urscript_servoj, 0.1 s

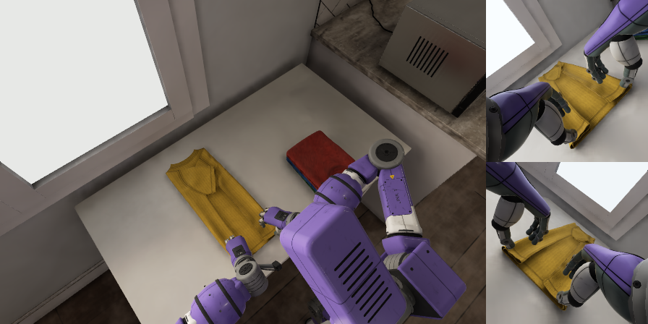R joints 134 44 -115 140 -142 70 -84, 437 -65 49, 5 5 -100, 97 24 6, 35, tips 15 22 124, 21 72 126, 4 72 125, -13 72 122. L joints 109 48 -88 140 36 -82 81, 437 64 49, 5 -6 -100, -97 24 -7, 35, tips 15 -23 124, 21 -72 125, 4 -72 125, -13 -73 121. Torso joints 308. Base. Camera 230 222 1114, 39 -31 -87, -63 -77 -1
servoj([2.3388, 0.7718, -2.0002, 2.4416, -2.4780, 1.2233, -1.4608]) # right
rq_move(162) # right
set_thumb([0.015, 0.022, 0.124]) # right
set_index([0.021, 0.072, 0.126]) # right
set_middle([0.004, 0.072, 0.125]) # right
set_ring([-0.013, 0.072, 0.122]) # right
servoj([1.8996, 0.8335, -1.5374, 2.4427, 0.6369, -1.4237, 1.4170]) # left
rq_move(163) # left
set_thumb([0.015, -0.023, 0.124]) # left
set_index([0.021, -0.072, 0.125]) # left
set_middle([0.004, -0.072, 0.125]) # left
set_ring([-0.013, -0.073, 0.121]) # left
set_torso([0.308])
set_base([0.000, 0.000, 0.0000])

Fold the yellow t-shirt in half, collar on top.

servoj([2.3332, 0.7707, -2.0024, 2.4396, -2.4850, 1.2231, -1.4600]) # right
rq_move(161) # right
set_thumb([0.015, 0.021, 0.124]) # right
set_middle([0.004, 0.073, 0.125]) # right
servoj([1.8952, 0.8387, -1.5395, 2.4400, 0.6327, -1.4163, 1.4122]) # left
rq_move(162) # left
set_thumb([0.015, -0.022, 0.124]) # left
set_base([0.000, 0.000, 0.0003])
